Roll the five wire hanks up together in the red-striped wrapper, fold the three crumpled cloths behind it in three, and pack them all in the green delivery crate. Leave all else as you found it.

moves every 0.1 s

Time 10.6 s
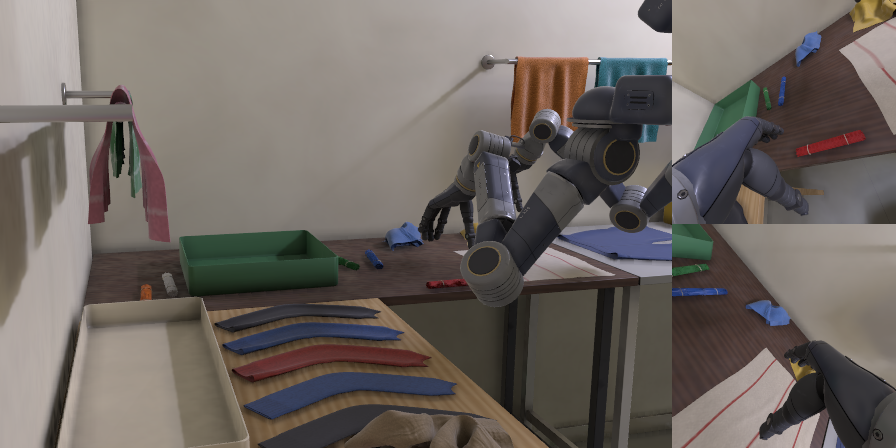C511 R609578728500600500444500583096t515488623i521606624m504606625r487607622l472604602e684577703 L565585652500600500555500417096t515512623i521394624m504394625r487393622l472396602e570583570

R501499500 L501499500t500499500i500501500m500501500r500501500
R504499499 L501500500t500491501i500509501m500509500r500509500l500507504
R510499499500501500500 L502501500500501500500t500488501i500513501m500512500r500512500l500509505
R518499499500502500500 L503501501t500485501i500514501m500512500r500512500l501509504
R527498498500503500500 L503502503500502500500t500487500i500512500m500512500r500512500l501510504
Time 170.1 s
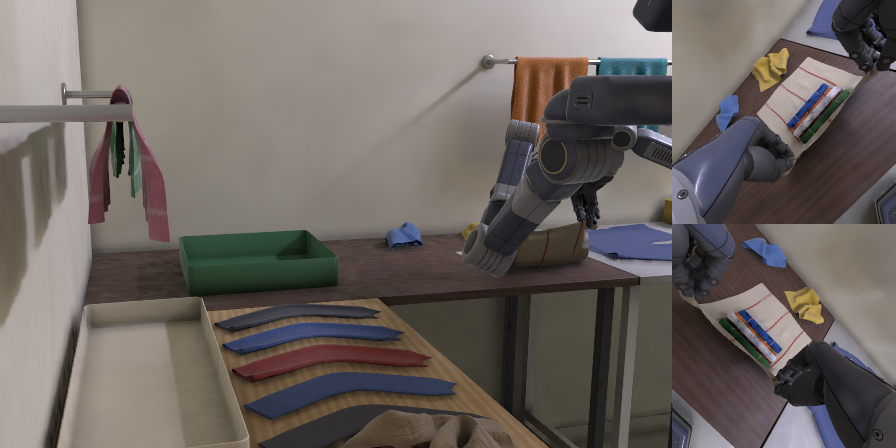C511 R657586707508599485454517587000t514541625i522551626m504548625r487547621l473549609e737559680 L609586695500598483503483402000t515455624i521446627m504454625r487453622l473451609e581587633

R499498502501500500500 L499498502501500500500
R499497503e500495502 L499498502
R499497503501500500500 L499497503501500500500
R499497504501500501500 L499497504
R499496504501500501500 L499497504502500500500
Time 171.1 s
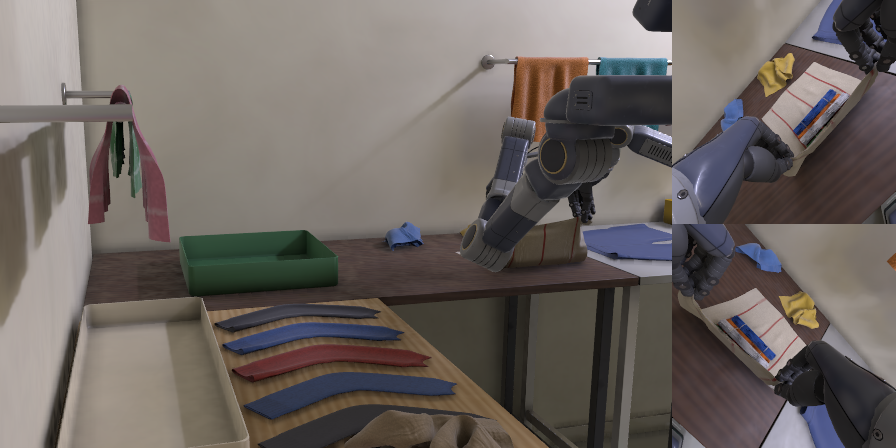C511 R655584713507599487454514588000t514541625i522551626m504548625r487547621l473549609e737557682 L608584700500599485503485401000t515455624i521446627m504454625r487453622l473451609e581584635

R498499505 L499499505
R498498505499500500500 L499499505499500500500
R498498505 L498499505
R499499505 L498499505
R499499505500500499500 L499499505499500500500
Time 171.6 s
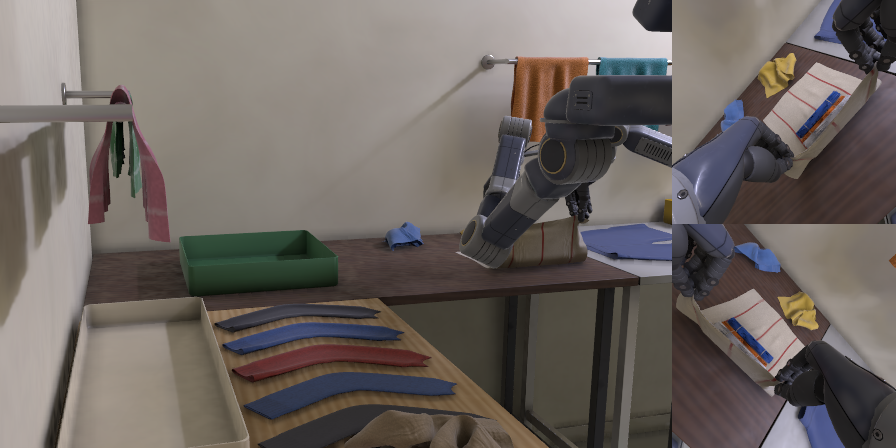C511 R655583716507599486454516587000t514541625i522551626m504548625r487547621l473549609e735556683 L607583704500599484503484401000t515455624i521446627m504454625r487453622l473451609e581583637

R499499505499500499500 L499498505
R498499504 L499499505
R499499503 L499499504
R499499502
R500499501 L500499500
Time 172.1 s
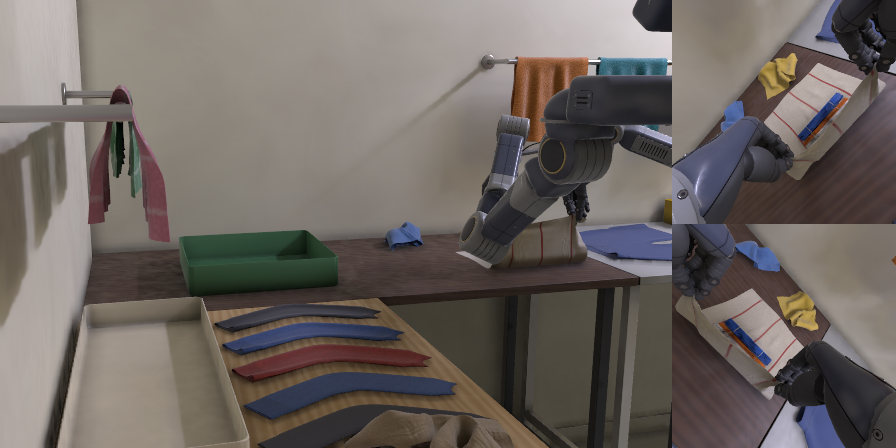C511 R654583719508599485454517587000t514541625i522551626m504548625r487547621l473549609e733555683 L606583706500599483503483401000t515455624i521446627m504454625r487453622l473451609e581581638

R500499500
hold
L500499499499500500500
hold
hold
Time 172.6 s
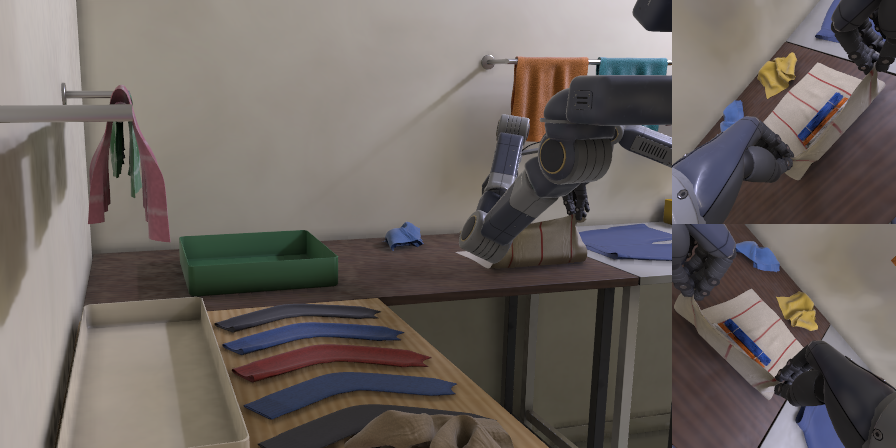C511 R654583719508599485454517587000t514541625i522551626m504548625r487547621l473549609e733555684 L606583706500598482503482402000t515455624i521446627m504454625r487453622l473451609e581581639

hold
hold
hold
hold
hold
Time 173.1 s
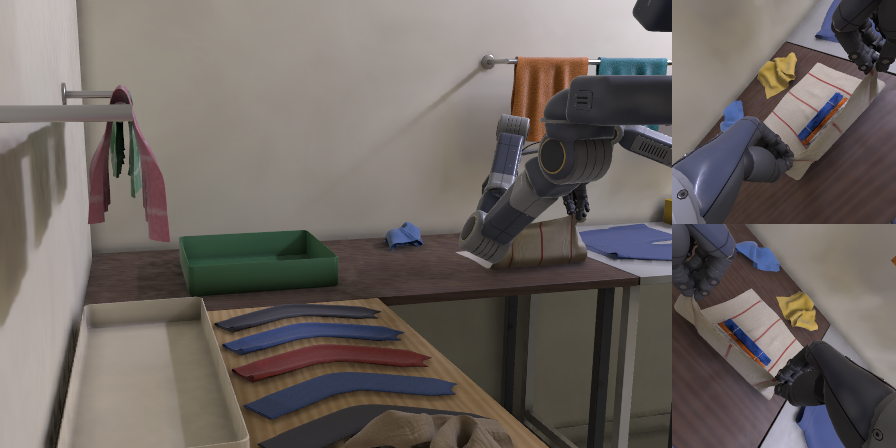C511 R654583719508599485454517587000t514541625i522551626m504548625r487547621l473549609e733555684 L606583706500598482503482402000t515455624i521446627m504454625r487453622l473451609e581581639

hold
R500499500 L499499500
R500499501499500500500
R499499501 L499499501
R499498502499500499500 L500499502499500500500
R499498503 L500499503
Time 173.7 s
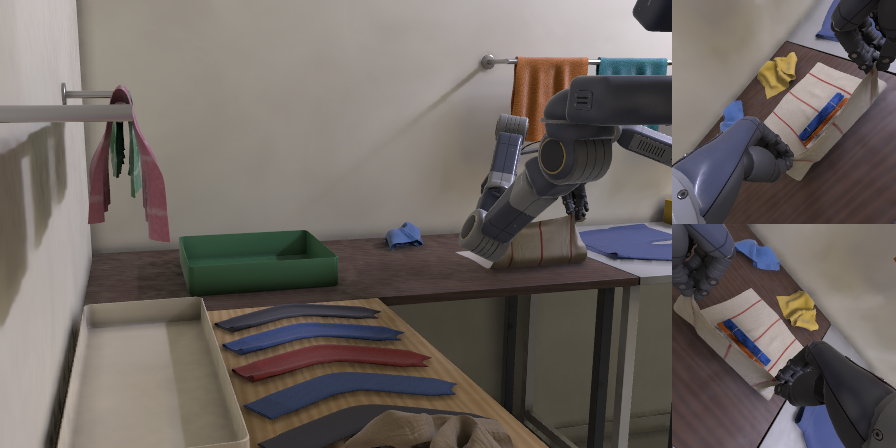C511 R654583720509598484454519587000t514541625i522551626m504548625r487547621l473549609e732555684 L606583707500598481503481402000t515455624i521446627m504454625r487453622l473451609e581580639

R499498503 L499498504499500500500
R499499504499500500500 L499498504499500500500
R498498504499500499500 L499498504499500500500
R498498504499500499500 L499499504499500500500
R499498504 L498498504499500500500
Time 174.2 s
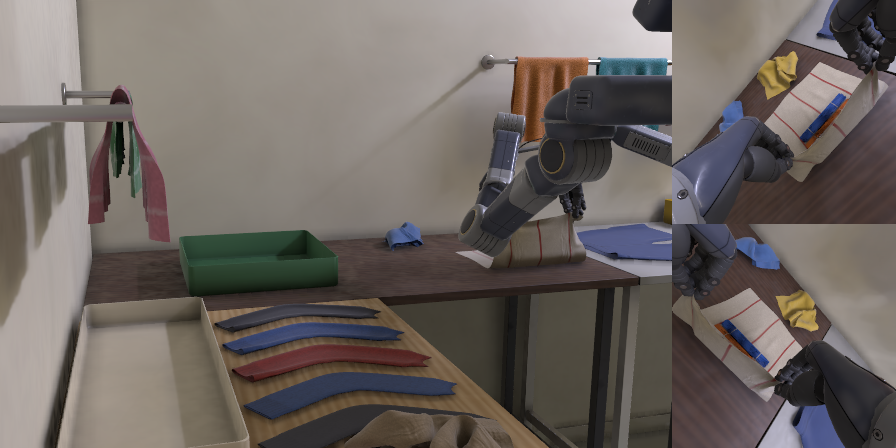C511 R653583723510598482454521587000t514541625i522551626m504548625r487547621l473549609e730553685 L605583710500598479503479402000t515455624i521446627m504454625r487453622l473451609e581578641

R499498504499500500500 L498498504499500500500
R499498504499500499500 L499499504499500500500
R499499504499500499500 L499499504499500500500
R499499504 L499498504499500500500
R499499503499500500500e498495502 L499498503499500500500
